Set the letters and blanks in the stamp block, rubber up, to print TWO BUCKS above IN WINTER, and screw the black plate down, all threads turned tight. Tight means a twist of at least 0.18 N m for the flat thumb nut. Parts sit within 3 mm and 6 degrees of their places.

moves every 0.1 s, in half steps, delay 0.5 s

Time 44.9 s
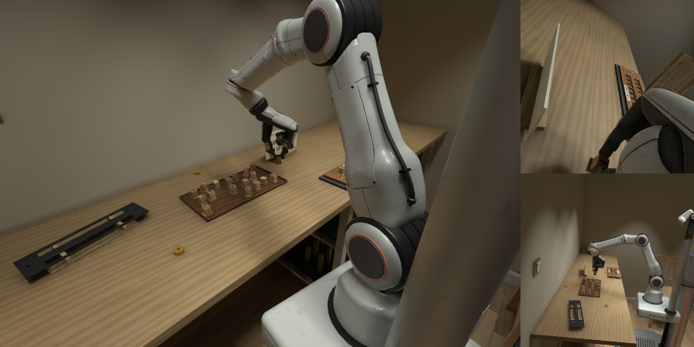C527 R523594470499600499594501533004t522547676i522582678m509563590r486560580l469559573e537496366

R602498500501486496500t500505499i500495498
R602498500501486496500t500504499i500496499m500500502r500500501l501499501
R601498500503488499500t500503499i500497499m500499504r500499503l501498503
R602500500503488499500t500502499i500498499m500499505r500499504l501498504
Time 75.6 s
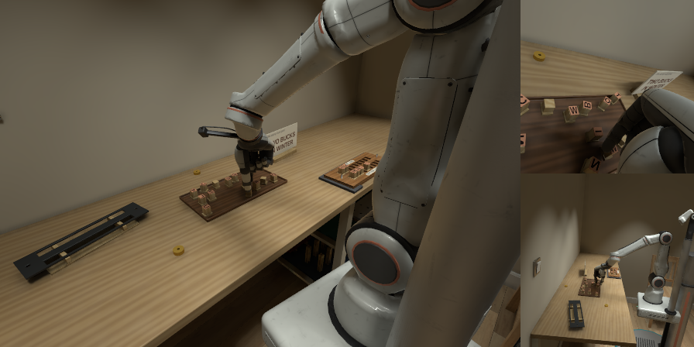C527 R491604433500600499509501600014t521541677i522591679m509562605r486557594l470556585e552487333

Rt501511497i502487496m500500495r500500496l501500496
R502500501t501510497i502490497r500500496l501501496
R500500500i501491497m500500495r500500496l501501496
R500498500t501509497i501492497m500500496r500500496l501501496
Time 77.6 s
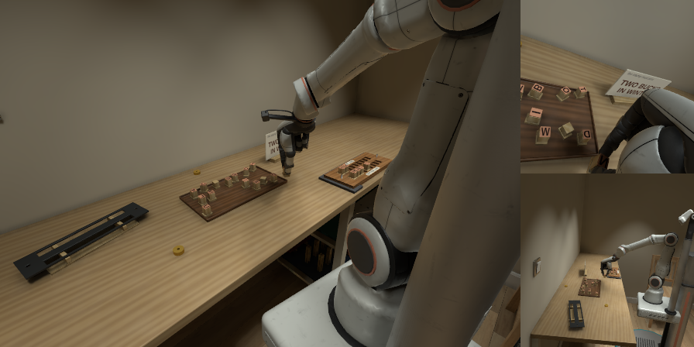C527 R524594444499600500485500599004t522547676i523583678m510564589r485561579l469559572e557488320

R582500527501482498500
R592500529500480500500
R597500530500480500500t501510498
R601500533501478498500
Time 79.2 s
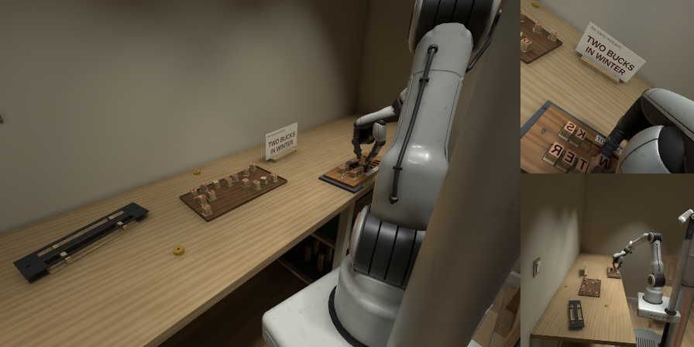C527 R596597468498600501436498577005t522546676i523583678m510563591r486560582l469559574e573495363

Rt501508498i501493498
R496498499m500500499
Rt501507498r500501499l500500499
R496496499i501494498
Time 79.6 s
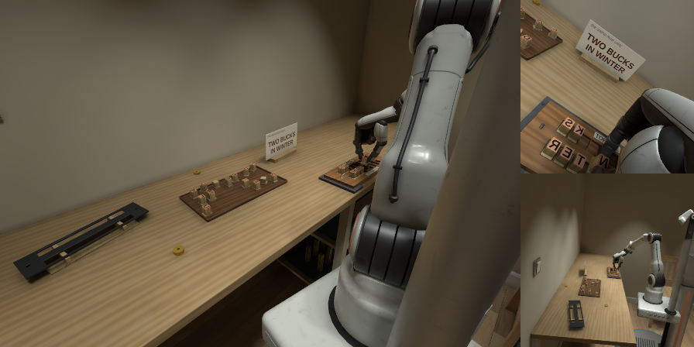C527 R597597468499600501436498577005t522547676i523582678m510564591r486560581l469559573e573495363

hold
R499498497500498500500l501500500
Rt501509498i501492498
R501510498501500503500i501491497
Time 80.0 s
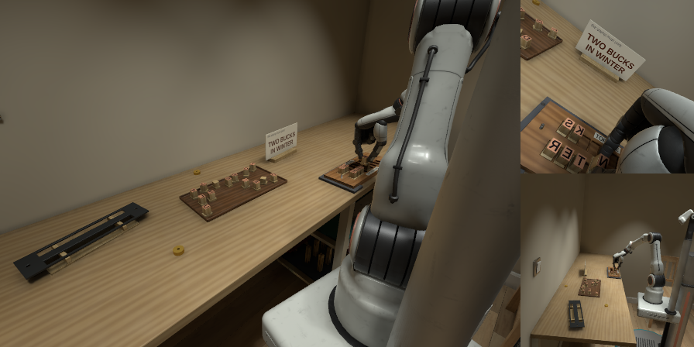C527 R596597468499600501436498577005t522547676i523582678m510564590r486561580l469559573e573495363

R501524498t501510497
R501530498501500503500t501508498i501491498
R500530500502500501500i501492498m499500499
R498524499
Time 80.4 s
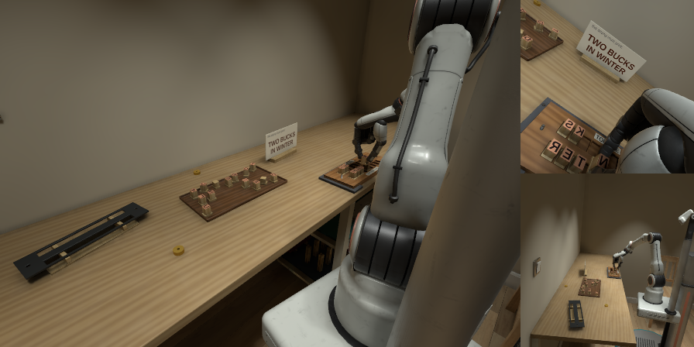C527 R596597468499600501435499576005t522547676i523583678m510564590r486561580l469559572e573495363

R499516497t501506498i501494498
R501510498t500504499i500495499m500500501l501500501
R499508497i500496499m500499503r500499502l501499502
Rt500504499m500499504r500498503l501499503
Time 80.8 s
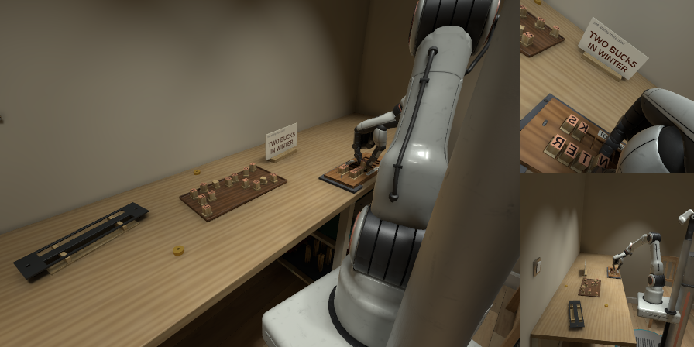C527 R596603468497600502436497576005t522547676i523583678m510564589r486561580l469559572e575496365

Rt500503500i500497499m500499504r500498504l501499503
Rt500502499m500500504r500499503l501499503
R500500500i500498499m500500505r500499503l501499503
Rt500502499m500500503r500499503
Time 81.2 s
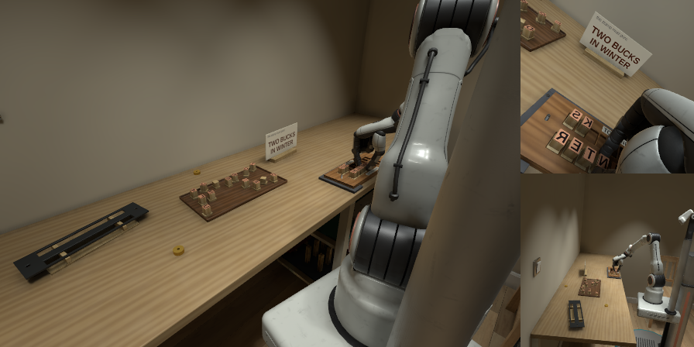C527 R596606468497600502436497576005t522547676i522583679m509564589r486561580l469559573e575497365

R501498498t500501500i500499500m500500499r499500500l500501500
R501496496t500500501i500500501m500500497r500501498l500501498
Rt500499500i500501500
R499498497t500498500i500502499
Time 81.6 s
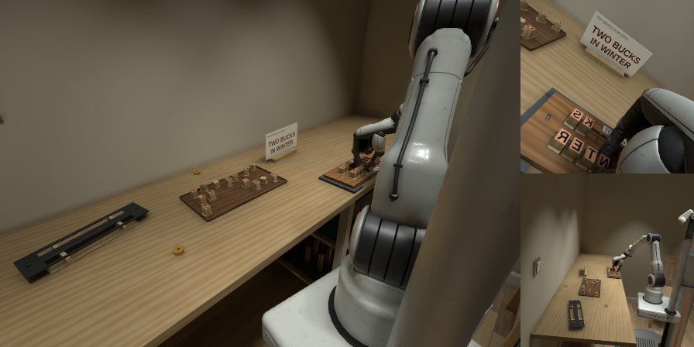C527 R596606468497600502436497576005t521546676i522583678m509562595r486559585l470557576e575497365

Rt500497500i499503499
Rt500496500i499504500
Rt500499500i499505500m500500503r500499502l500499502
Rt500501500m500501505r500497504l501498504
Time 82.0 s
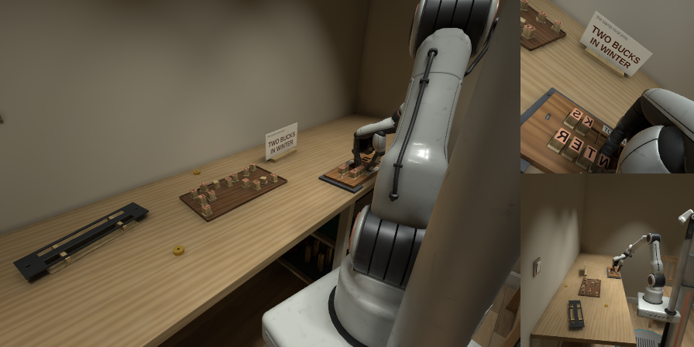C527 R596606468497600502436497576006t521545677i522584679m509562595r486559585l469558576e575497365

R499488497i500502500m500502505r500497505l501497504
R497474497t500499500i500502500m499501505r500498504l501498504
R484462491500506500500t500493500i500507500r500500503l500500502
R464458482500512500500t500491500i499508500m500500503r500500503l500500502
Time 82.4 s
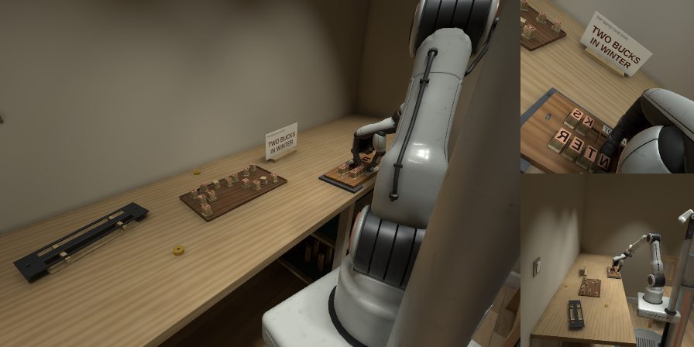C527 R596606467497600502436497576011t521542677i522587678m509562594r486559584l469558576e575497365

R437462472500520500500m500499502l500500502
R415472463500528500500m500499502r499500502l501500502
R405484456498532499500r499501502
R403492455498532499500i500501500m500499502l500501501
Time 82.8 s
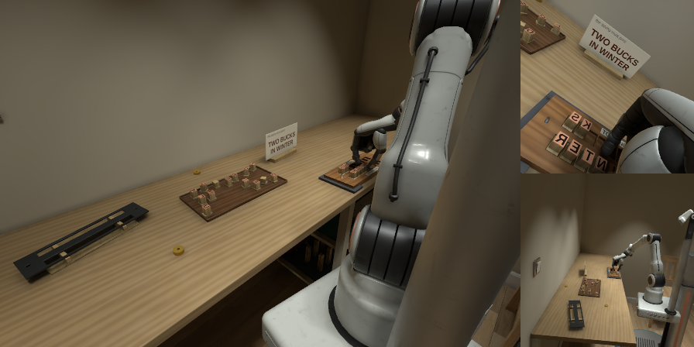C527 R596603467497600502436497577014t521542677i522591678m509564601r486556590l470554581e574496364

R403496455500532500500l500501501
R405498456499530502500
R416498461499526502500
R430500468500522500500
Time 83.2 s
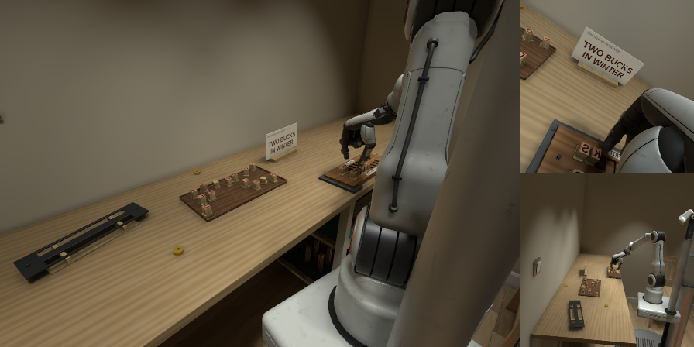C527 R581596461497600502451497587025t521534677i521598678m509563604r486556593l470555583e564490351

R441500473497520501500
R445500475497520501500
R448498478499518502500
R450498478499516502500
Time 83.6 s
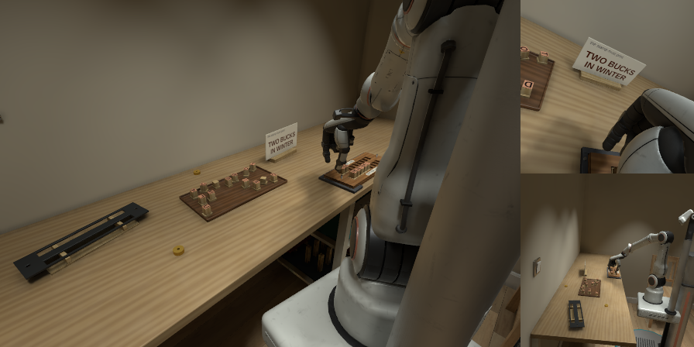C527 R560595451498600502473498596025t521534677i521598678m509562606r486557594l470556585e554487331

R450498478497516501500
R448500478497518501500
R448500478500518500500
R449500476500518500500
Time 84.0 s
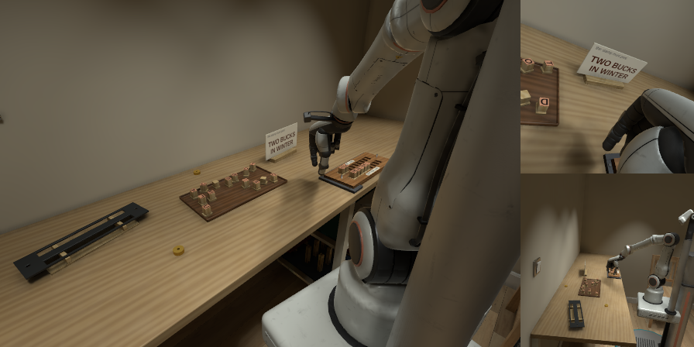C527 R547595445499600502488498599025t521534677i521598678m509562606r486557594l470556585e553488319

R447498475499518502500
R437500472497522501500
R424500468498526499500
R413498464500530500500
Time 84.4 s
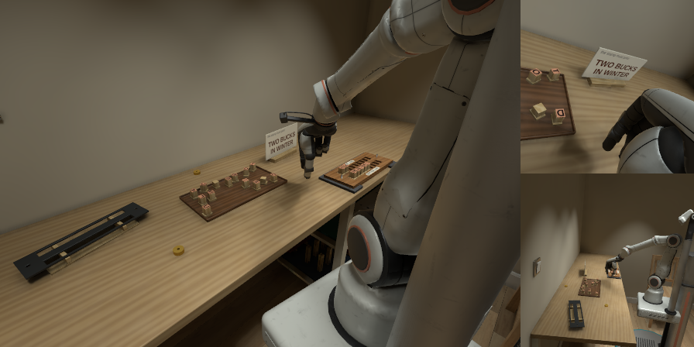C527 R535595439499600501502499600025t521534677i521598678m509562606r486557594l470556585e558489313

R406500460497532501500
R404502458496532501500
R402502457496532501500
R403502455495532503500
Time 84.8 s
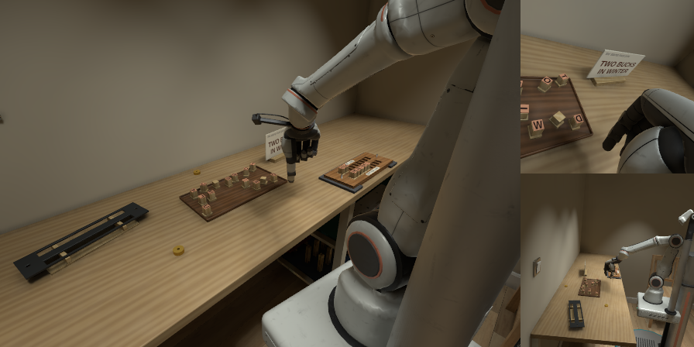C527 R521595433500600502519499598025t521534677i521598678m509562606r486557594l470556585e562489315

R403504455495532503500
R405508456496530501500
R403514455496530501500
R405518456495532503500
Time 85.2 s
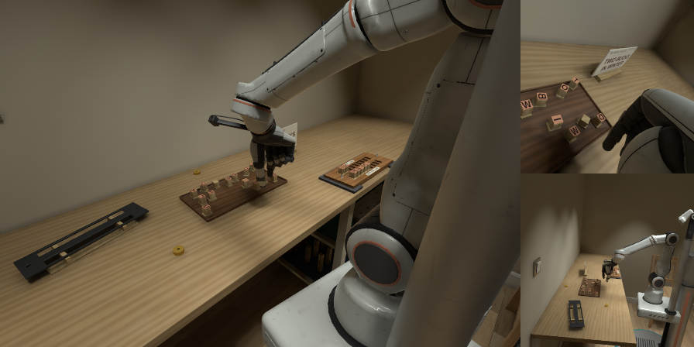C527 R503595425500600502540498592025t521534677i521598678m509562606r486557594l470556585e561487323

R410522459493530502500
R425522466493526502500
R451518476495518503500
R476508488497508503500
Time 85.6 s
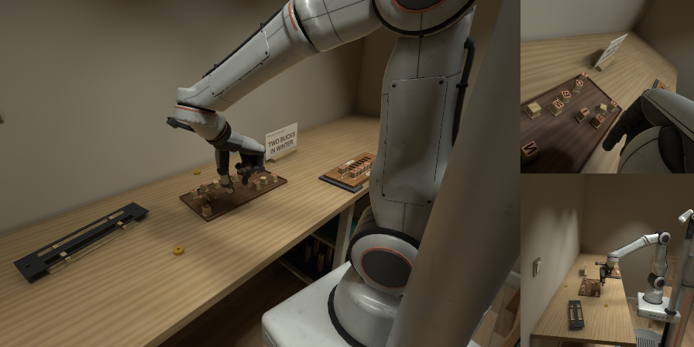C527 R481596416501600502561498579025t521534677i521598678m509562606r486557594l470556585e547487335

hold
R503500499497500501500
hold
hold
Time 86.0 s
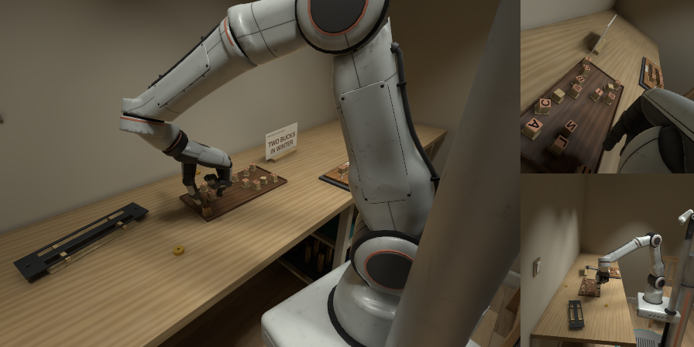C527 R462600407501600501577499564025t521534677i521598678m509562606r486557594l470556585e525493343

hold
hold
R506498502
hold
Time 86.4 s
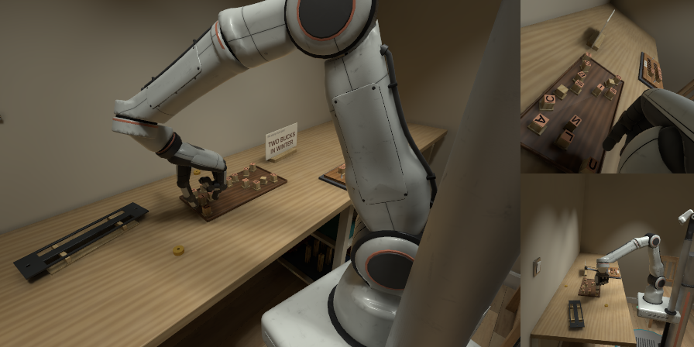C527 R461601406501600500578500563025t521534677i521598678m509562606r486557594l470556585e524493344

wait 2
R501508503t500506500i500494500
R498516506t500511500i500489500
R499520504t500512500i500487500
R499520502t500501500i500498500
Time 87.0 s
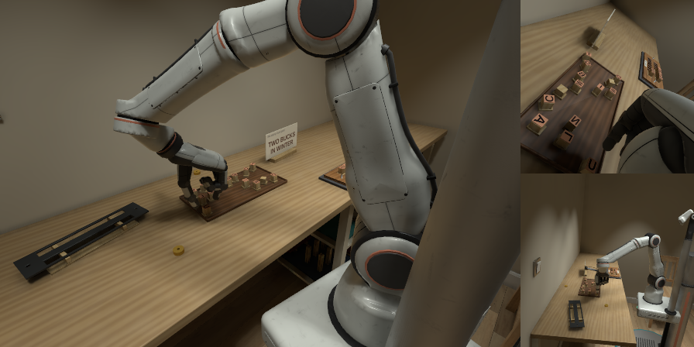C527 R462601407500600500578500563025t521534677i521598678m509562606r486557594l470556585e525493344

R501518503t501509497i502490497m500500498r500500498l501500498
R502516501t500501500i500497500m499500500r501500500l501500500
R502512501t500502500
R502508501t500504499i500495498m500499500r500501500
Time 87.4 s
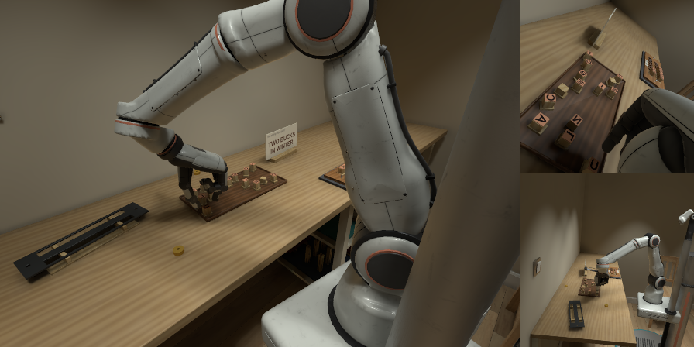C527 R461603407501600500578500563017t521539677i522593678m509562605r486557594l470556585e524493344

R502504501t502518494i503483493m501500496r499500496l500501497
Rt503525491i505476490l501500496
R503498499t502525491m500500495r500500496l501501496
R503496499t503527490i504474489m500500495r500500496l501501496
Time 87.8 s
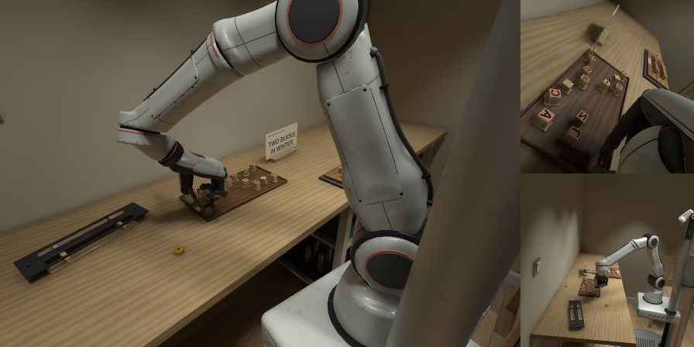C527 R461607408501600500578500563006t521546676i522585678m509562605r486557593l470555584e521494345

R503486499r500501496
R506474502500498500500t503528490i503472488m500500496r500501496l500501497
R522460511500494500500t504527490i505473489m500500496r500501496l500501497
R542450521500486500500i505475490m500500496r500501496l500501497
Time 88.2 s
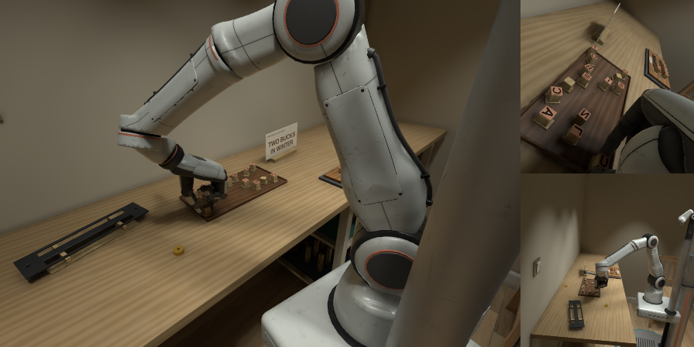C527 R461608408501600500578500563002t522548675i524582677m509562601r486557590l470556581e521495346

R565448533500478500500t503525491i504476490m500500496r500501496l500501497
R581456542500472500500t503524492i503477491m500500496l500501497
R592474547502470501500t503522492i503478491m500501497r499502498
R594490548502468501500t503522493i504478492m500501497r499502498
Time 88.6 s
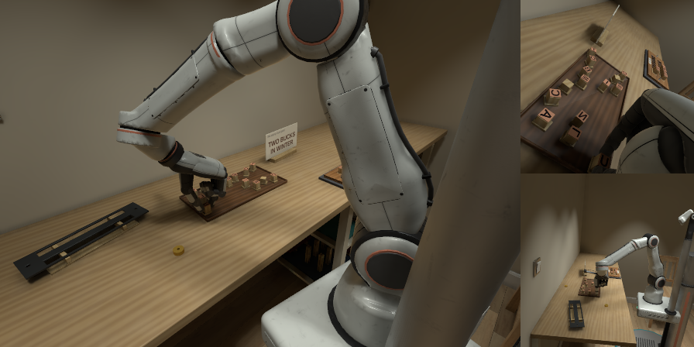C527 R461606408501600500577500563002t521549675i523582677m509562597r486558586l470557578e522494345

R594498548503468499500i504479492m500501498
R594498548503468499500r500501499
R594500548504468499500t503520493
R592500547504468499500t503519494i503480493
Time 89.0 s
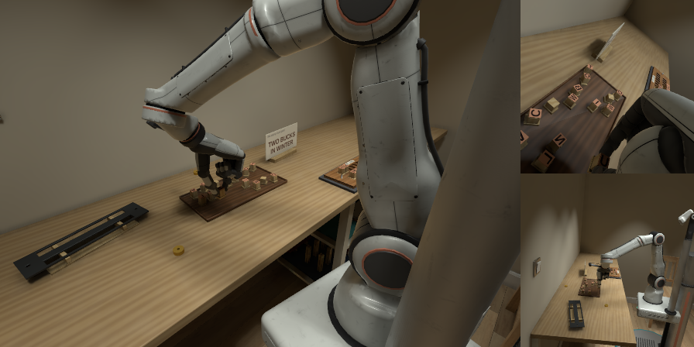C527 R474595415500600499566501575002t521549675i523582677m509562592r486559581l469559573e538489340

R592498547503468499500i502481493
R592498547503470499500
R590500547504470499500t502518494
R581500542504472499500i503482493
